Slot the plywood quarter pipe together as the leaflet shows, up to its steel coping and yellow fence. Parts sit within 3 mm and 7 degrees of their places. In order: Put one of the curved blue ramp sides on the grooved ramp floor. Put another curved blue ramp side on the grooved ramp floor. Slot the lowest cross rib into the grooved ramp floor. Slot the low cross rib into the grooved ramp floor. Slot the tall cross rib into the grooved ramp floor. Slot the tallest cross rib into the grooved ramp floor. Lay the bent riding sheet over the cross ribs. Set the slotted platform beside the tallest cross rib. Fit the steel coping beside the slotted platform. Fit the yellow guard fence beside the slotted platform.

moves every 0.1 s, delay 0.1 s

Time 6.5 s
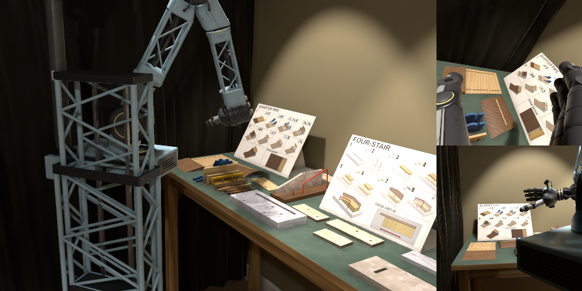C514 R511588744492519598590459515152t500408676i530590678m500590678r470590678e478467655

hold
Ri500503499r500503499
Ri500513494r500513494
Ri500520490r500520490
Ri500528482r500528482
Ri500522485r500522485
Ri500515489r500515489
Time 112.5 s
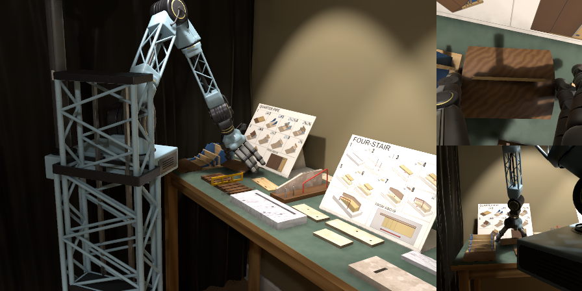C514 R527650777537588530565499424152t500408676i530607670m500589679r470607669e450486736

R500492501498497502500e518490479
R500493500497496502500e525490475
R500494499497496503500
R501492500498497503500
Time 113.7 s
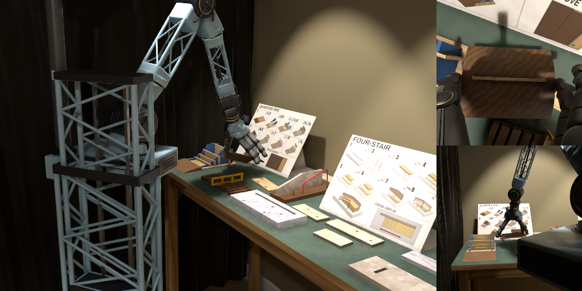C514 R527640777525594525574498433152t500408676i530607670m500589679r470607669e477478705

R501494500498497502500
R500492500497496503500
R500486499495493505500e519502475
R500480498493491507500e518502475
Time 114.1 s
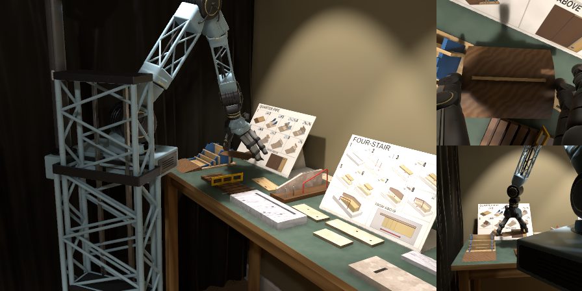C514 R527637777521595522578497437152t500408676i530607670m500589679r470607669e483478698

R499480495491489508500e516502478
R498484489490488508500e516504482
R497490481489487508500e516505484
R496495474488486507500e515506487
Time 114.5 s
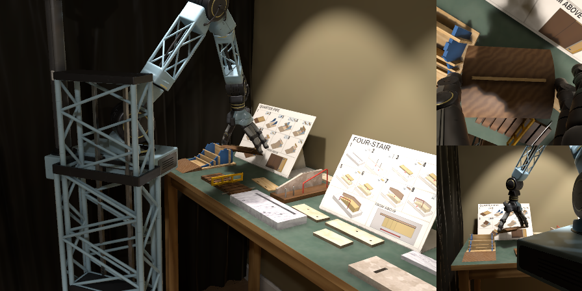C514 R527629774510599513586498449152t500408676i530607670m500589679r470607669e489478689

R496498471487486507500
R496500470486487506500
R496500469486487505500
R495500469486487504500
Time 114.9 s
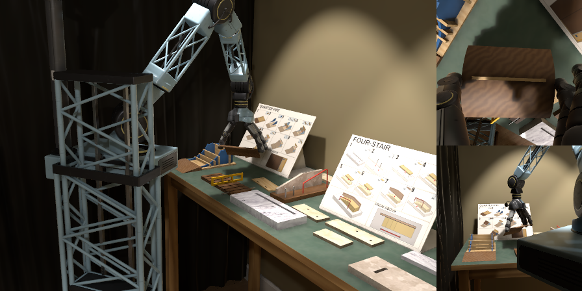C514 R525628762500600496594498467152t500408676i530607670m500589679r470607669e494480685

R495500469485486503500e503503504
R495501469485486502500e502503506
R495501470485487501500e500503507
R494500469485487501500e498502509
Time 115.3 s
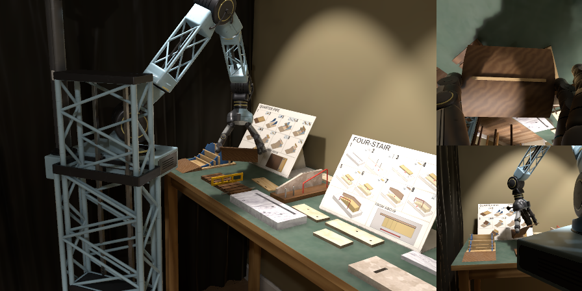C514 R523628749499597477599498487152t500408676i530607670m500589679r470607669e495481685

R494500469485487500500e497501510
R495501469485486499500
R495501469485486498500
R494500469485487498500
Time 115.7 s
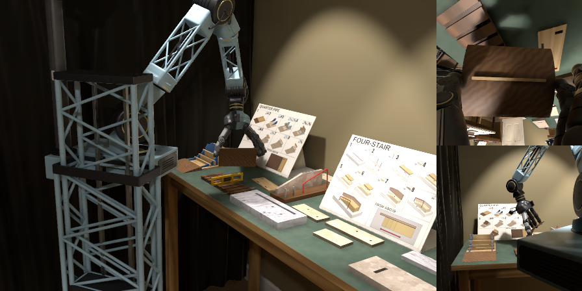C514 R521628736505591459600498506152t500408676i530607670m500589679r470607669e493481688

R494500468485487497500
R494501468486486496500e495500511
R494503470486486496500
R495506473486486495500
